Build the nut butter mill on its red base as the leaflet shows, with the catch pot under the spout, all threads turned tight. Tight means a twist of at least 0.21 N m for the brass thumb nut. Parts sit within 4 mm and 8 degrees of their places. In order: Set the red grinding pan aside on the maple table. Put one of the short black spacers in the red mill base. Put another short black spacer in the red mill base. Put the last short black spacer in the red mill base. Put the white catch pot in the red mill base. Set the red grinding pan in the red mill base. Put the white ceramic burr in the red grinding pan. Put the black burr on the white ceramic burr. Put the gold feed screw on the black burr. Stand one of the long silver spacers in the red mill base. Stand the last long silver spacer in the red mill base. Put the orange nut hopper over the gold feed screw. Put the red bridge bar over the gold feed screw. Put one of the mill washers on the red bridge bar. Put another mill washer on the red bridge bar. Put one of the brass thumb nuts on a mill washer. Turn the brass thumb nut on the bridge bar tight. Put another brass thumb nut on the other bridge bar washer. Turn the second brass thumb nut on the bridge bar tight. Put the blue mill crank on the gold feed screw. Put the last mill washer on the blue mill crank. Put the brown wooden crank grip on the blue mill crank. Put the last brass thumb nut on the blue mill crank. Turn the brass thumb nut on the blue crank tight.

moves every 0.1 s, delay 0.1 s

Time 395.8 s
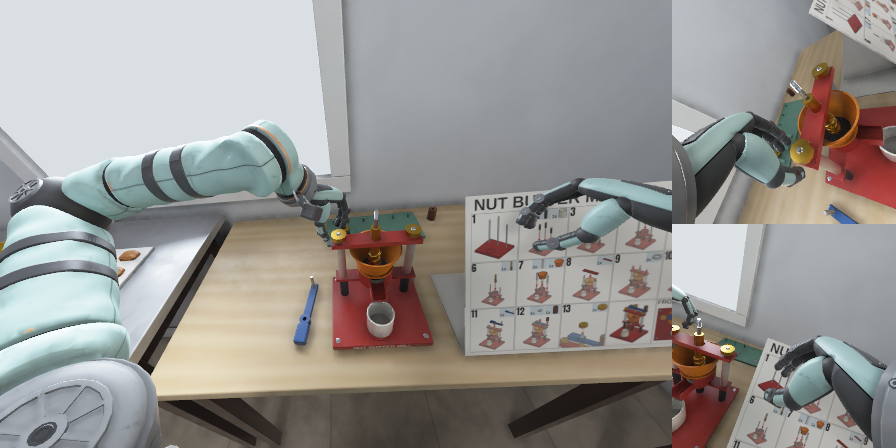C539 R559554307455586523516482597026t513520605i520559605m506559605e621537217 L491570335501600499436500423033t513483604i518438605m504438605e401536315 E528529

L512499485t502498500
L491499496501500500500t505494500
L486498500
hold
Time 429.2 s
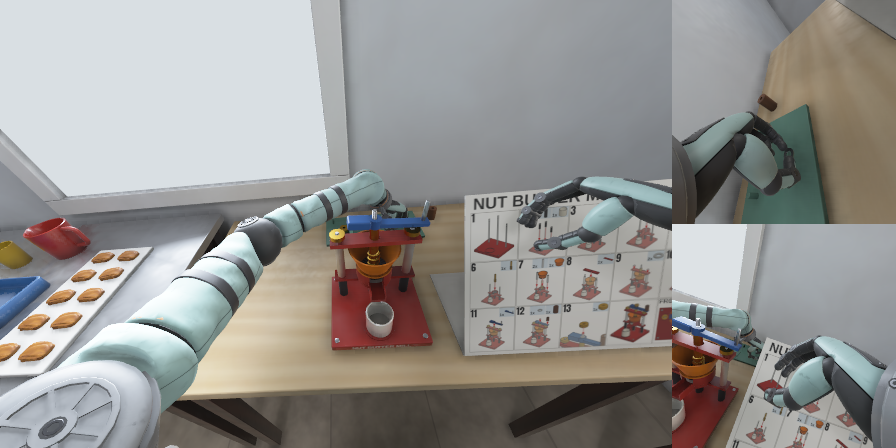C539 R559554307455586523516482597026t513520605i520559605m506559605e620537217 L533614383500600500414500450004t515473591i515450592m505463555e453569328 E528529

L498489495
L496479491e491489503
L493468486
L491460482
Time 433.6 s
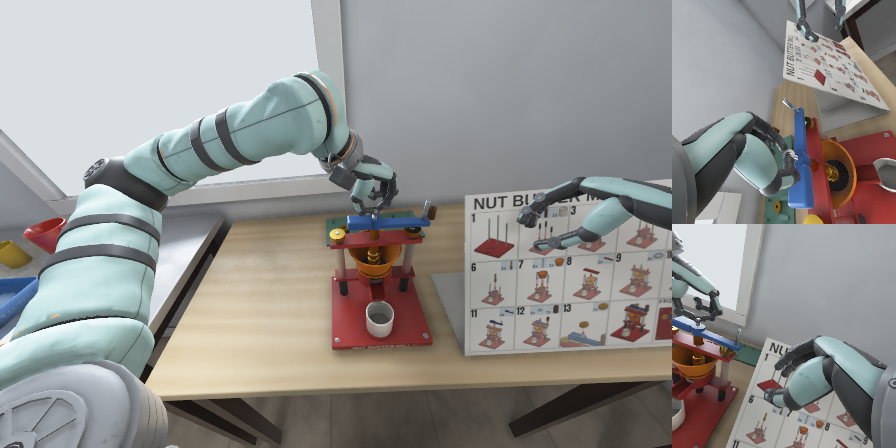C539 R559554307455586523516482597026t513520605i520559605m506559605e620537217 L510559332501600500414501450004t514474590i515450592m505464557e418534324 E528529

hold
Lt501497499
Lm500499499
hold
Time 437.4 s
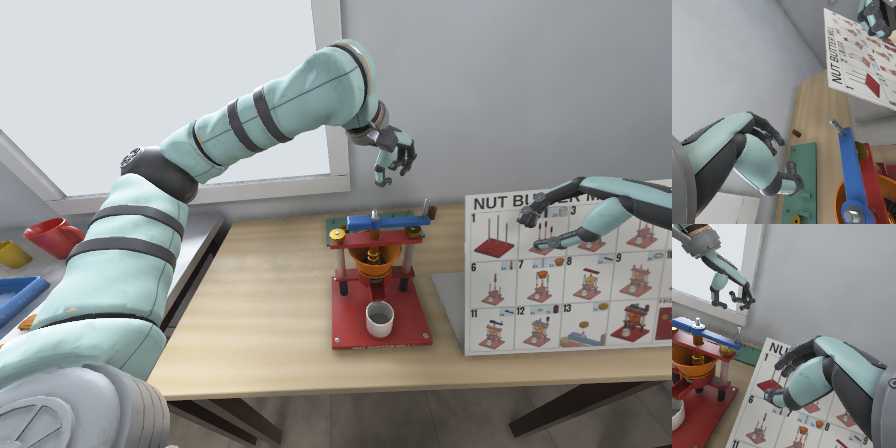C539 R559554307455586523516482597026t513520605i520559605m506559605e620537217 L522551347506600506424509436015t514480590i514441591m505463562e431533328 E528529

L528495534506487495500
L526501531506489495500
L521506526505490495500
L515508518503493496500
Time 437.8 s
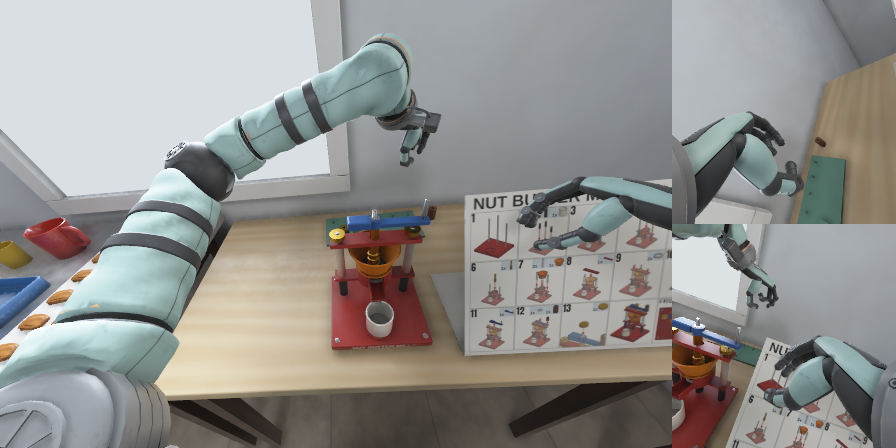C539 R559554307455586523516482597026t513520605i520559605m506559605e620537217 L535550364511598515439519423015t514480590i514441591m505463562e447534329 E528529

L509507511502496498500
L503504505502498499500
L500501501
hold
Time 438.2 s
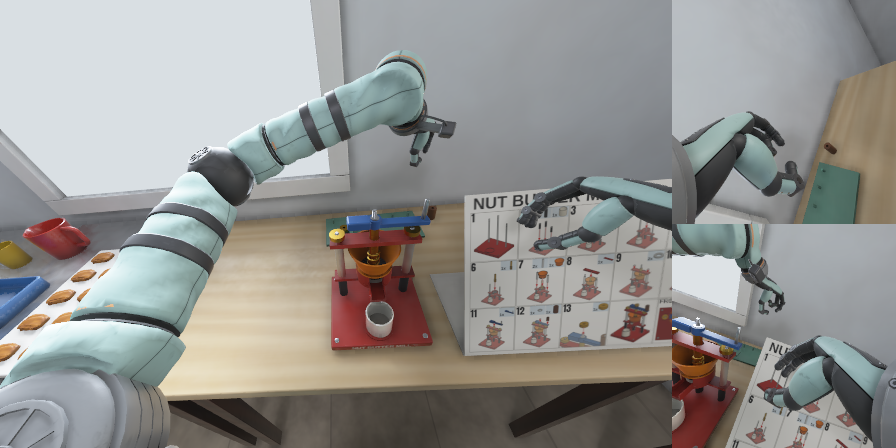C539 R559554307455586523516482597026t513520605i520559605m506559605e620537217 L539552368513598518444522420015t514480590i514441591m505463562e449536329 E528529

hold
hold
hold
L499499499
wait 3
R499500499 L499500500
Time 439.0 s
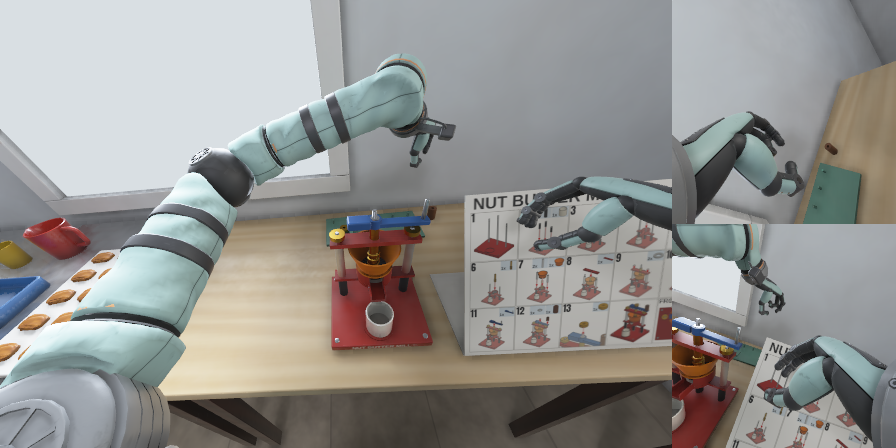C539 R559554307455586523516482597026t513520605i520559605m506559605e620537217 L539553368513597519444523420015t514480590i514441591m505463562e449536330 E528529

Re499499500 Le501498499
Re499495499 Le500494497
Re498493498 L499498498e500492496
Re498493498 Le501493496
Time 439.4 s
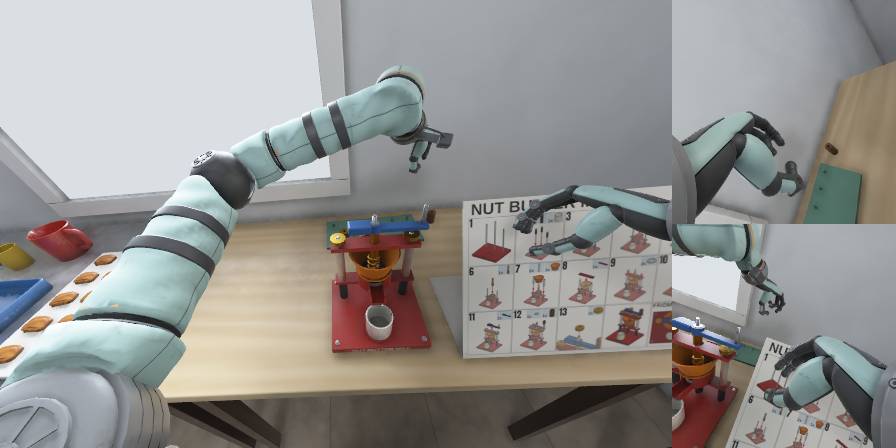C538 R560557308455586523516482597026t513520605i520559605m506559605e621539218 L540556370513597519444523420015t514480590i514441591m505463562e450538330 E528529

R499499499e498493499 L499499498e501493496
Re498495500 L499499499e501494496
R500499500 Le500495497
hold
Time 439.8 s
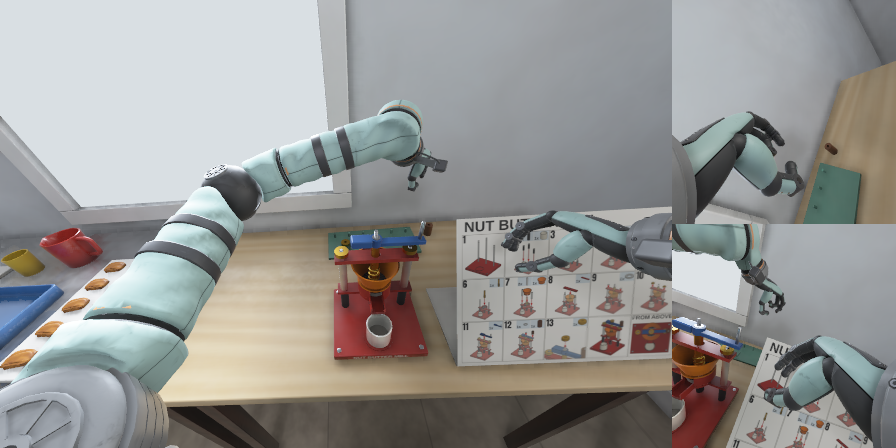C537 R562565312455586523516482597026t513520605i520559605m506559605e622544220 L543565374513597519444523420015t514480590i514441591m505463562e452542333 E528529

hold
hold
hold
hold
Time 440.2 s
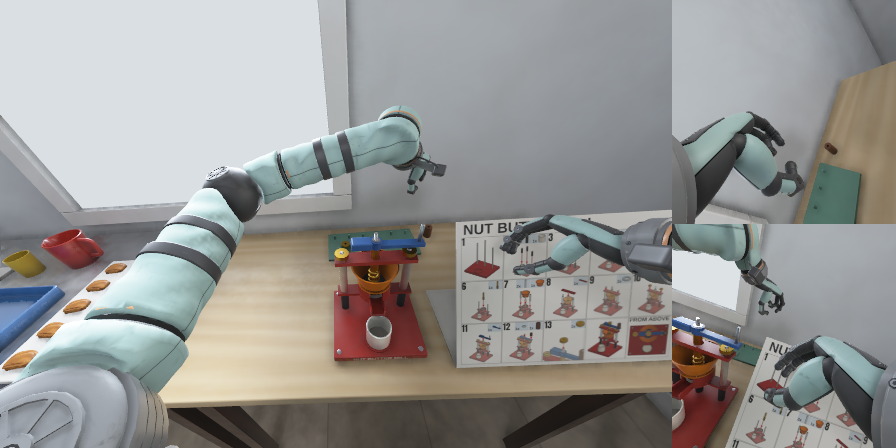C537 R562565312455586523516482597026t513520605i520559605m506559605e622544220 L543565374513597518444523420015t514480590i514441591m505463562e451542333 E528529

hold
R498498499 L497498499500499500500
R497498501 L496498500 B500500498
R496498502500499500500 L495498501 B500500496
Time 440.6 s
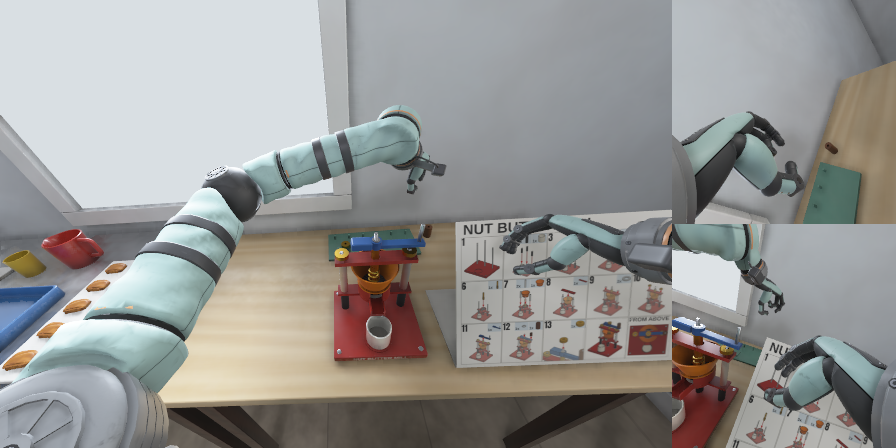C537 R562565312455586523516482597026t513520605i520559605m506559605e622544220 L542565374513597519444523420015t514480590i514441591m505463562e451542333 E528529

R496499502 L494498501500499500500 B500500495
R495499502500499500500 L492498501 B500500494
R494498502500498500500 L490498501500498500500 B500500492
R493498503500498500500 L489498502 B500500491
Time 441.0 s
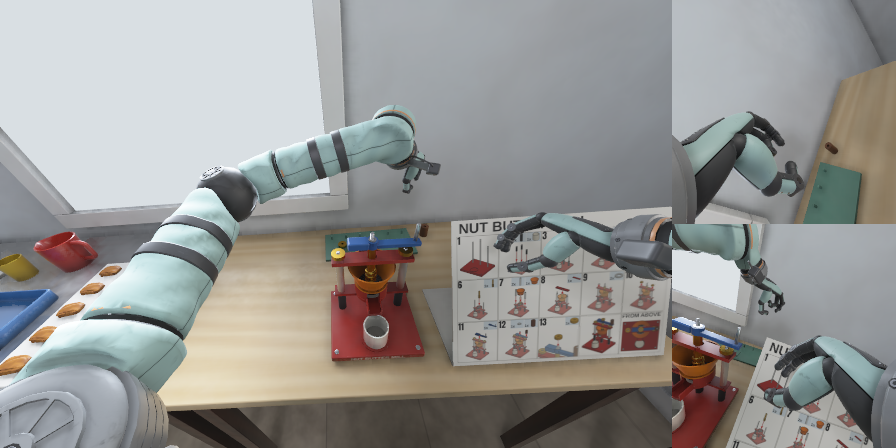C537 R560565314454586522514482597026t513520605i520559605m506559605e621544222 L539565375513597519445523419015t514480590i514441591m505463562e449542333 E528529

R492498504500498500500 L488498502500498500500 B500500490
R491499505500498500500 L486499503500497500500 B500500488
R490499505500498500500 L485499503500497500500 B500500487
R489498505501497500500 L484498503500498500500 B500500486
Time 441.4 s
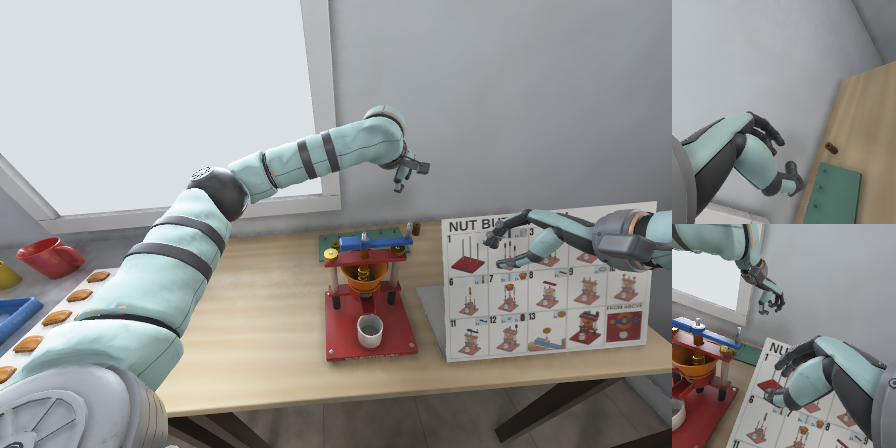C537 R557565316453586521511483598026t513520605i520559605m506559605e620544226 L534565377512597519449523417015t514480590i514441591m505463562e445542333 E528529

R488498506501497500500 L482498503500497500500 B500500485
R488498506500497500500 L481498503500497500500 B500500484
R487498506500496500500 L480498503500497500500 B500500483
R486499507500496500500 L479498503500496500500 B500500482
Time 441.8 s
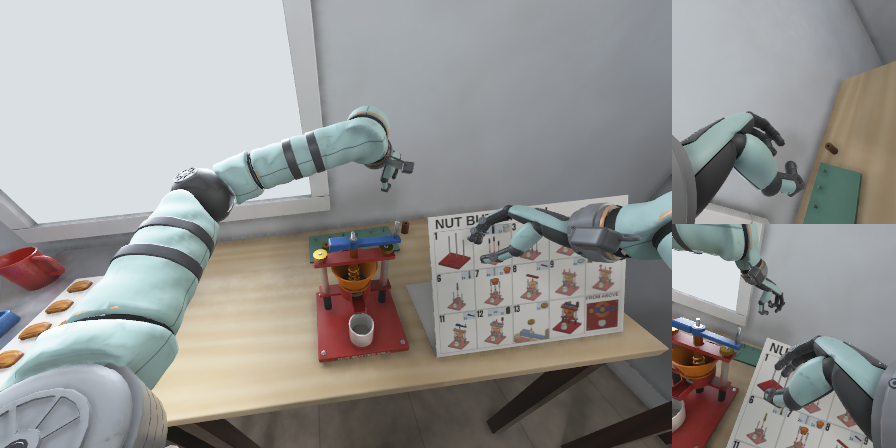C537 R552565319452586519506482598026t513520605i520559605m506559605e619545232 L527565379511597520452523415015t514480590i514441591m505463562e439542332 E528529

R486499507500497500500 L478499503500496500500 B500500481
R485498507501496500500 L477499503500496500500 B500500480
R485498507501496500500 L476498503500496500500 B500500479
R484499507500496500500 L475498502500496500500 B500500479
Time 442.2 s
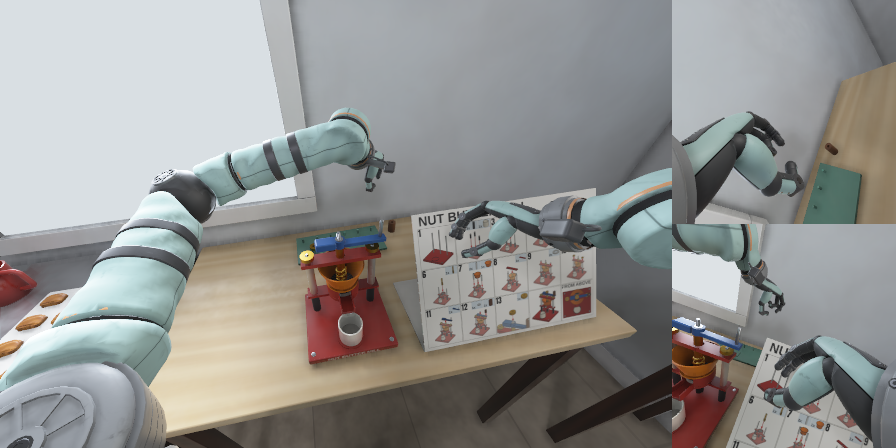C537 R546565323451586516500482598026t513520605i520559605m506559605e616546238 L517565380511597520457523413015t514480590i514441591m505463562e431541331 E528529

R483499507500496500500 L474498502500495500500 B500500478
R482498507500496500500 L474498502500495500500 B500500478
R482498506500495500500 L474498501500496501500 B500500477
R482498506501495500500 L473498501500496501500 B500500476
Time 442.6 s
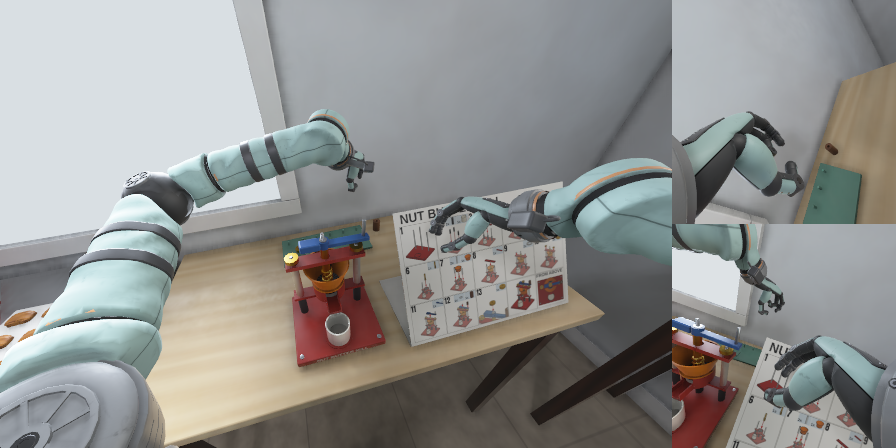C537 R538565326451586512494483598026t513520605i520559605m506559605e612547245 L506565382509597521464523410015t514480590i514441591m505463562e423541329 E528529

R482498506501496500500 L473498500500495500500 B500500476
R481499506500496500500 L472498500500495500500 B500500476
R480499506500495500500 L471499499500495500500 B500500476
R480498505500495500500 L472499499500495500500 B500500475
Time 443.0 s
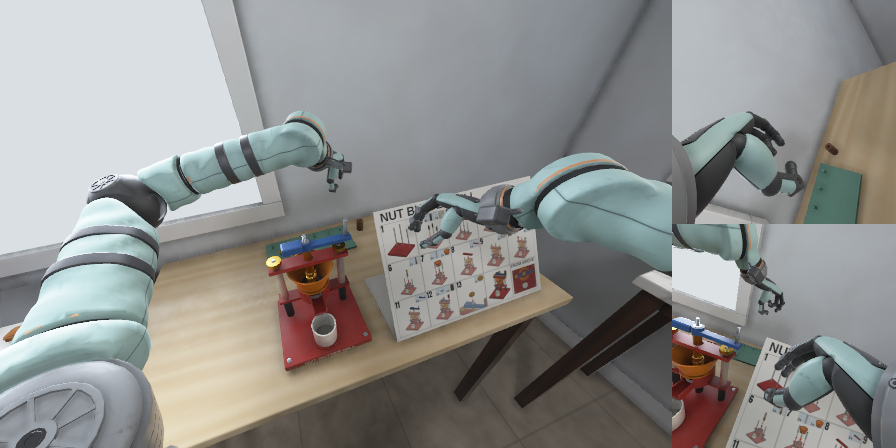C537 R529565330450586508486482597026t513520605i520559605m506559605e606547252 L492565383507597522471523407015t514480590i514441591m505463562e412539324 E528529

R481498505500495500500 L472498499500495500500 B500500475
R481499505501495500500 L472498497500495500500 B500500476
R481499504501495500500 L473498497500495501500 B500500476
R481498503500496501500 L473498497499495501500 B500500476
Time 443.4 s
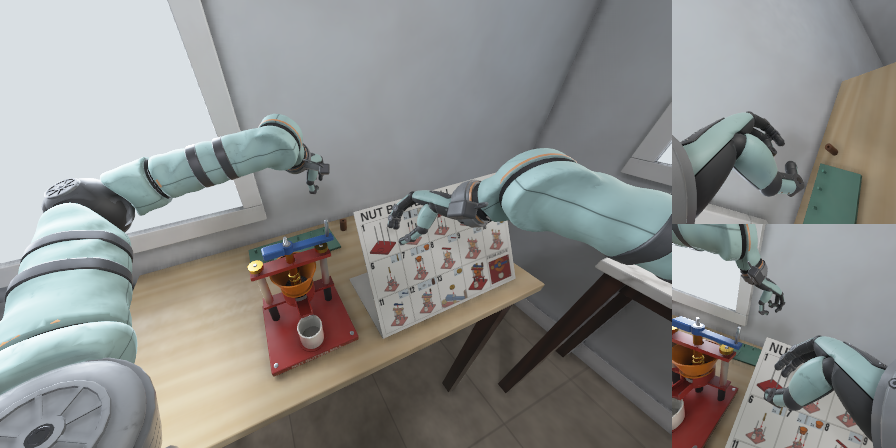C537 R521565332450586505479482596026t513520605i520559605m506559605e601548258 L481565383506597523477523406015t514480590i514441591m505463562e405538319 E528529

R481498503500496501500 L473498496499495500500 B500500476
R481498503500495500500 L473498495500495500500 B500500476
R481498502501495500500 L474498495500495500500 B500500476
R481498501501496500500 L475498495500496500500 B500500477
